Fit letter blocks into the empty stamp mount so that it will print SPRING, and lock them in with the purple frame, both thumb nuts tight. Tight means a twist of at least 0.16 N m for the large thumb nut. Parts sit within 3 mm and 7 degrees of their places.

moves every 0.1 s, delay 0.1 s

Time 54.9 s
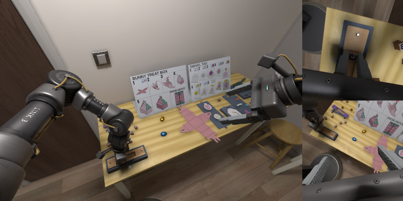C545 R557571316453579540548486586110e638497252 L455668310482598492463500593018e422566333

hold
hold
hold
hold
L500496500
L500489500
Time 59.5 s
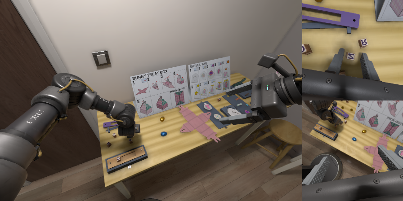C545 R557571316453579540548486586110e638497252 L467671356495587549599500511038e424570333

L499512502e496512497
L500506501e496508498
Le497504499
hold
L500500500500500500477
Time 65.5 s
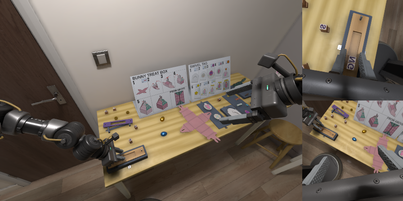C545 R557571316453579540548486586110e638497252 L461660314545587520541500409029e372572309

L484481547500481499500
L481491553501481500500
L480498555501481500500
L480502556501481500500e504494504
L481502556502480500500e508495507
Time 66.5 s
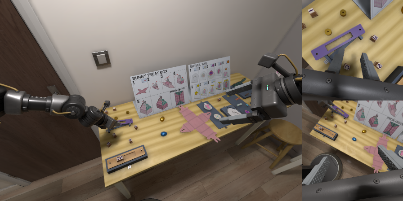C545 R557571316453579540548486586110e638497252 L444653361524585546587502450038e375561314

L479503554502480501500
L479503555502480501500
L480507553501481500500
L481509552501481500500
L482515548501480499500
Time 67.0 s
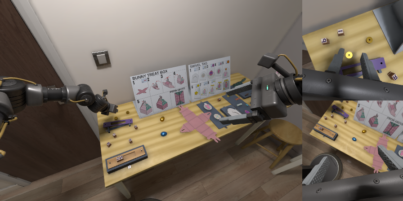C545 R557571316453579540548486586110e638497252 L435655388508584553598504480038e385563321

L485521541502480499500
L489524530502482498500
L493523519502484498500
L496516509501488498500
L498509502501493499500
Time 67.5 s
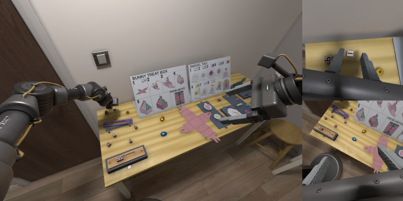C545 R557571316453579540548486586110e638497252 L428665406492583555599501513038e401574326

hold
L500500500
hold
hold
L500507502
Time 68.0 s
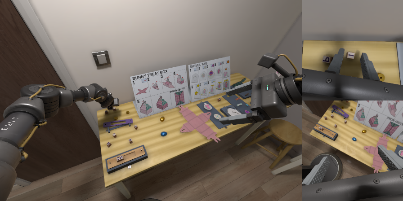C545 R557571316453579540548486586110e638497252 L428666406491583555599500517038e402575326

L499515504
L499520505
L499520506
L500516505
L499513503
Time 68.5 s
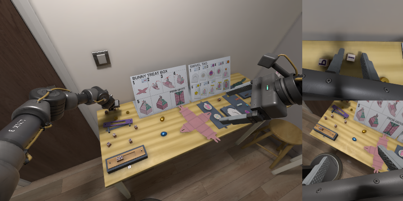C545 R557571316453579540548486586110e638497252 L427673408491583555599500517038e406579326

hold
hold
hold
L500500500500500500476
hold
hold
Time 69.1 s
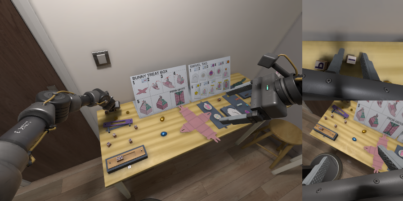C545 R557571316453579540548486586110e638497252 L427676409491583555599500517038e408582326

hold
hold
hold
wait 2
L500492500
L500483499500501500500
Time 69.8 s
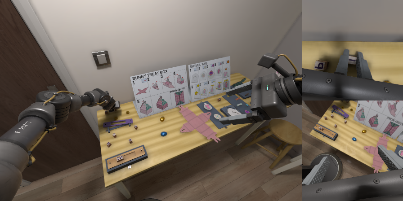C545 R557571316453579540548486586110e638497252 L427676409491583555599500517018e408582326

L502471496500506501500e482474502
L506465489500511501500
L513465474499516502500
L520470459499520502500
L525478448499522501500
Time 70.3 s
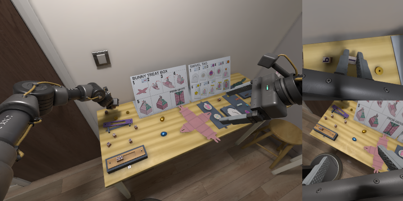C545 R557571316453579540548486586110e638497252 L430662403497583556600502502018e398571326

L527485443500522500500
L528491442500522499500
L528493442499522498500e476492486
L529494442499523498500e478493487
L529494441499523498500
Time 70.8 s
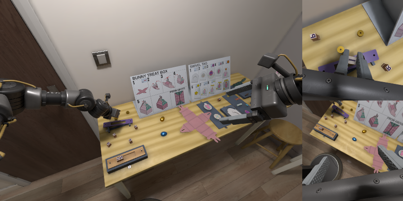C545 R557571316453579540548486586110e638497252 L444655373519583552593502463018e381562318

L529494440498522498500
L528494440498522498500
L529494440498522498500
L528495440499522498500e494501495
L527495440499522499500e498501498
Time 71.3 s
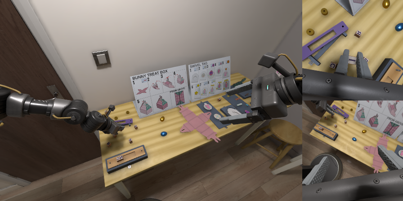C545 R557570316453579540548486586110e638497252 L457652348537583541576499435018e375563314

L526496440499522500500
L525503440500523500500
L521511443501522500500
L511521456501519500500
L502527471501516501500
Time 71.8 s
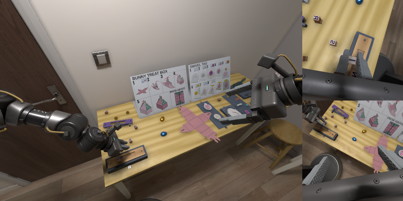C545 R557571316453579540548486586110e638497252 L468654320549583526548499412018e375568313

L496526486501510500500
L496520494
L497510499500501500500e498504498
hold
hold
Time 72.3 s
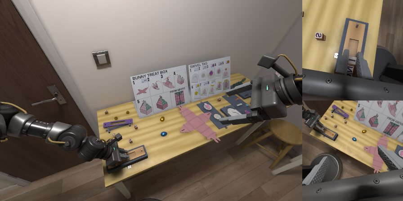C545 R557571316453579540548486586110e638497252 L467663314552583521537500407018e374577309

L500500500
hold
L499502500
L498504499
L498505499
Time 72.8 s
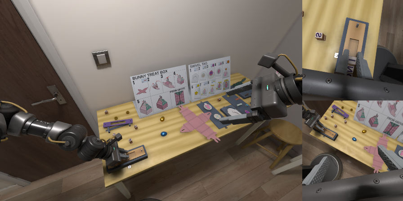C545 R557571316453579540548486586110e638497252 L467664314551583520537500407018e374576310

L498504499
L499504499
L499504500
L499505500
L500505500
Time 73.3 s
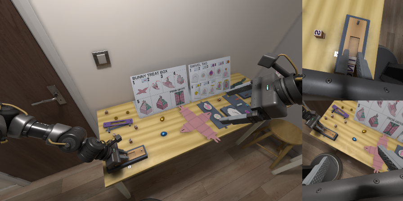C545 R557571316453579540548486586110e638497252 L466666314551583520537500407018e373578309

L500504500
L500502500
hold
hold
L500500500500499500511
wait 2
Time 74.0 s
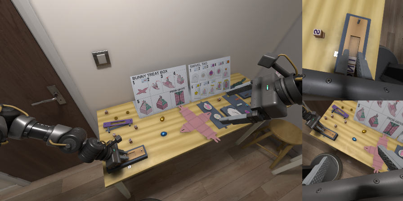C545 R557571316453579540548486586110e638497252 L466667314551583521537500407018e373579308

hold
L500496499
L500489499
L500478501
L500467504499498501500
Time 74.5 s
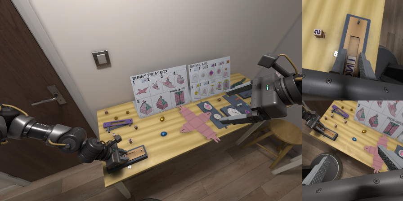C545 R557571316453579540548486586110e638497252 L466665314551583521538500407029e373578308

L501464516499496501509
L502471532499496501500e510464517
L502484546499496501500
L502495554499496501500
L502503556499495501500
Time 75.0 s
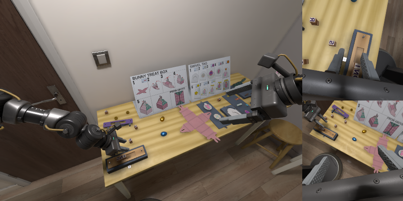C545 R557571316453579540548486586110e638497252 L466652324549584522542500409038e375564314

L502506557500495501500
L502508557500495501500
L503510556500496501500e524501515
L504515550500496502500e525503515
L505523540500495502500
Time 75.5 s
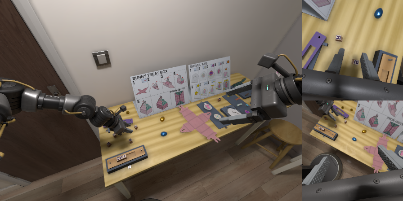C545 R557571316453579540548486586110e638497252 L468655351546585525549499413038e384563320

L506528526500495501500
L505526514500495501500
L503518506
hold
L500502500501499500500
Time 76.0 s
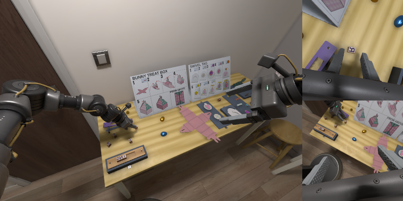C545 R557571316453579540548486586110e638497252 L470666363542586527555500416038e394569324

hold
hold
L501507502
L503515503
L505520503
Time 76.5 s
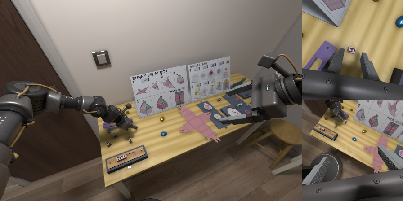C545 R557571316453579540548486586110e638497252 L470667364542586529556500417038e394570324

L505520502
L504516502
L502512501
L501506501
hold
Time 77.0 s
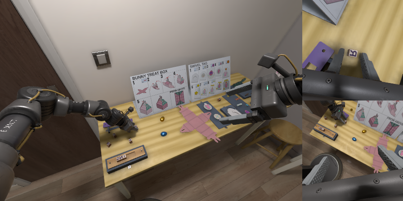C545 R557571316453579540548486586110e638497252 L472675365542586528556500417038e398576324

hold
L500500500500500500477
hold
hold
hold
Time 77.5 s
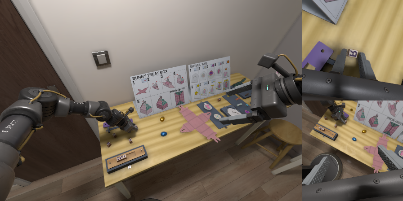C545 R557571316453579540548486586110e638497252 L472676365542586528555500417021e398577324

hold
hold
L500494500
L500489500
L500485500
L500486499499499500500
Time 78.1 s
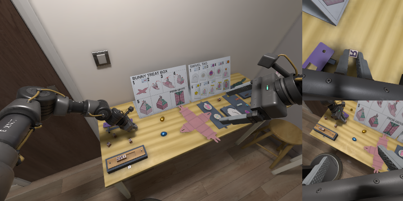C545 R557571316453579540548486586110e638497252 L472674365542586528555500417018e398576324

L500485500497495500500
L499486499494491501500
L499486498491486501500
L499486496489483501500e507486506
L500487494489482501500
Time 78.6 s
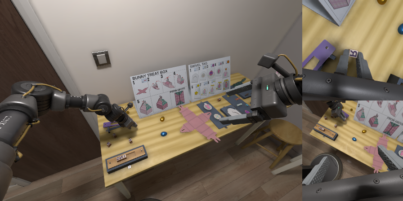C545 R557571316453579540548486586110e638497252 L472667364538589526566494425018e397571325

L500488493489482502500
L500488492490481502500
L500489491490480502500
L500491489491480502500
L500493488491481503500
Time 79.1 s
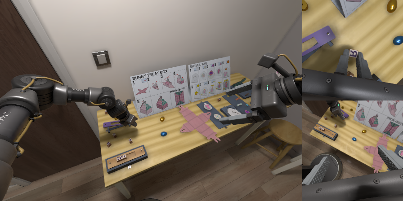C545 R557571316453579540548486586110e638497252 L472661361528594521586485452018e401566328

L500494486491481503500
L501494486491480503500
L501495485492480503500
L501496485493480504500
L500497485493479504500
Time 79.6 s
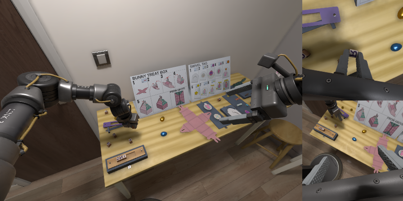C545 R557571316453579540548486586110e638497252 L472659354518597515598485484018e406564330

L501497486494479504500
L500497485494479504500e514497504
L500497485494480505500e515497504
L500497485495480505500e516497504
L501497485496480505500e517498504
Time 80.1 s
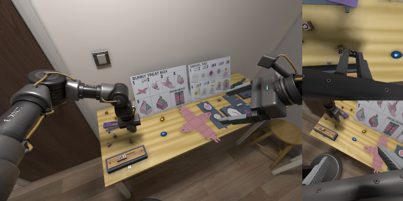C545 R557571316453579540548486586110e638497252 L472657347506599510598492519018e412564332

L501497485496479505500e517495504
L501496485496479505500e520488505
L500496485496479505500e522485505
L500497485497480506500e522486504
L500496485498479506500e521488503
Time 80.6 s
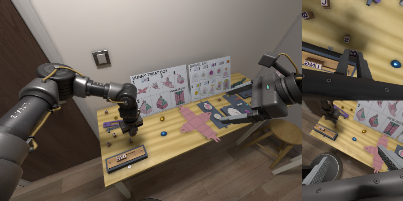C545 R557570316453579540548486586110e638497252 L472655340496600504586502552018e421559334

L501497485498479507500e525486503
Re500500500 L501497484498479507500e523488502
L501496485499480507500e523488501
L500495485500480507500e522488501
L500498485500480507500e523488500
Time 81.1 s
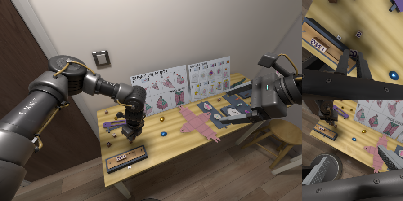C545 R557571316453579540548486586110e637498252 L472654333484599498563511577018e431554335

L500497485500479507500e523488499
L500496485501479507500e519492499
L500496485501480508500e519495499
L500499484502480508500e521496498
L500499485502480509500e522497498
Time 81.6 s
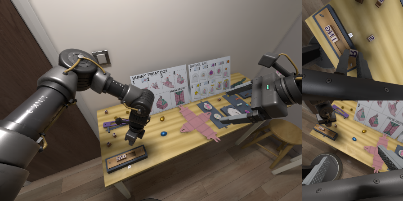C545 R557570316453579540548486586110e638497252 L472652326474596492532516593018e441549335

L499501485502480509500e518501499
L499503486503480509500e520500498
L498506486504481509500e520502498
L496508488504481509500e517507497
L496510490504481509500e513513497
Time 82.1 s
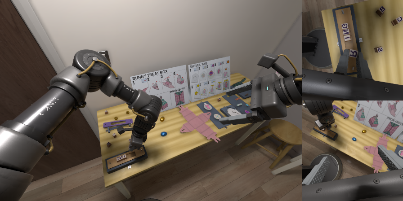C545 R557571316453579540548486586110e638497252 L472654319463592487498513599018e451549333

L495511493504481509500
L495513494505482510500
L495513496505484509500
L495513496505487508500e512512496
L495513498503492505500e511507497
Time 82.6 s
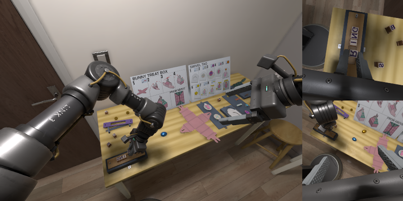C545 R557571316453579540548486586110e638497252 L470660316454587482467503594018e457557332

L496512498e509504498
L498508499e504503499
hold
hold
hold
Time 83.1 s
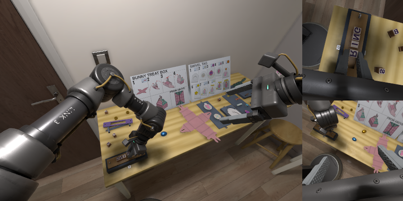C545 R557570316453579540548486586110e638497252 L468663315452586481463500593018e460559331

hold
L497502499
L495504499
L495505499
L497505499
L499504499
L500504500
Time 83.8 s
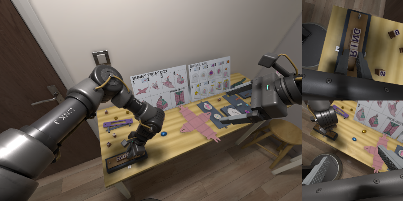C545 R557570316453579540548486586110e638497252 L467665315453586481463500593018e459560331

L500504500
L500505500
hold
hold
hold
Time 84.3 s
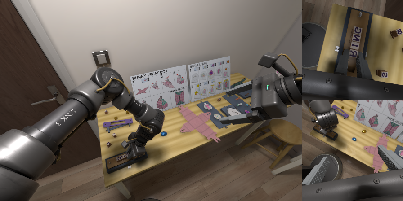C545 R557570316453579540548486586110e638497252 L467667315452586481463500593018e460562331

L500501500501500499511
hold
hold
hold
hold
hold
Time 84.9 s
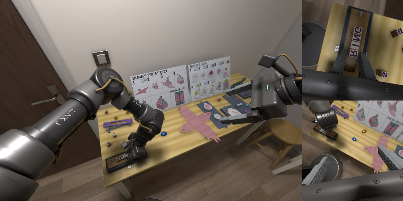C545 R557570316453579540548486586110e638497252 L467667315453586482463500593029e459562331

L500495500
L500488500
L498477502499503500500
L496468505498508500500
L490466513497514500509e496466503
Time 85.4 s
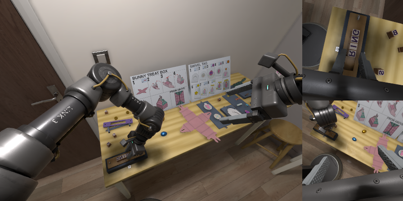C545 R557570316453579540548486586110e638497252 L467662315453586482465500594029e458559331

L483472523497518500500e494467502
L476481531498520501500e493474501
L474490536498521501500e492482501
L473497537499521501500
L473500538500521500500
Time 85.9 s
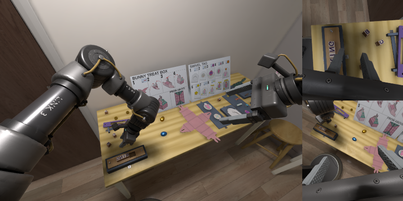C545 R557571316453579540548486586110e638497252 L457652328449586494495504600038e455545332

L473502538502522500500
L473502538503522500500e478499504
L474502537504522500500e475503504
L474502538504521500500e465506505
L474503539504521499500e458508504
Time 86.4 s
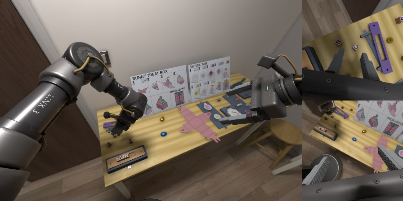C545 R557571316453579540548486586110e638497252 L445653346450585515531501595038e446544334

L475502539504521499500e450509502
L475503537504522498500e447513500
L476502537504522498500e444512497
Re500498500 L475502537503522498500e441512493
Re500499500 L476503537502521499500e441514489
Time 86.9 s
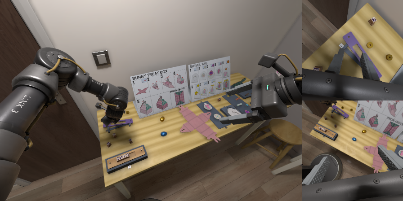C545 R557571316453579540548486586110e638497252 L433654364461585536562495579038e423548334

L476504537502522499500e442515486
L476504537501522499500e444515483
L476506536501522500500e449518481
L477508536501522501500e458517482
L479514534500522502500e470519485
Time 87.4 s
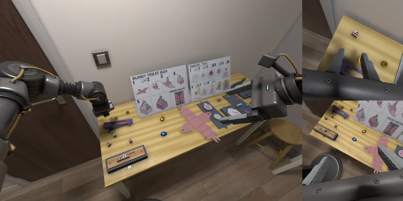C545 R557570316453579540548486586110e638497252 L421656382476585548585494552038e398555328

L482520532500522503500e480522488
L487524526500520503500
L493522518500518503500
L499515510500513502500e498512497
L502508503500507501500e499510498
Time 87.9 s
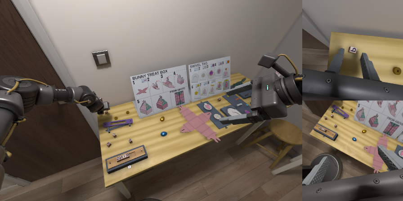C545 R557571316453579540548486586110e638497252 L414665394488584553598500522038e390564323

L502502501
hold
hold
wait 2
L500508502
L499515504
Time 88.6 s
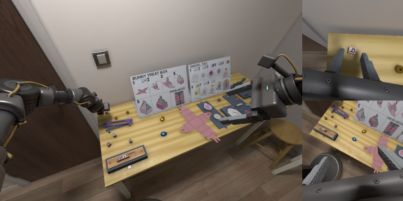C545 R557571316453579540548486586110e638497252 L414667395490584554598500519038e389567322

L499521505
L499520506
L499516504
L500511503
L499506501
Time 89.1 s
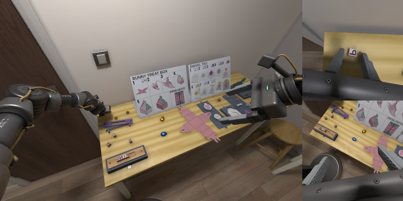C545 R557571316453579540548486586110e638497252 L414675397490584553598500519038e393573323

hold
hold
L501499500500500500476
hold
hold
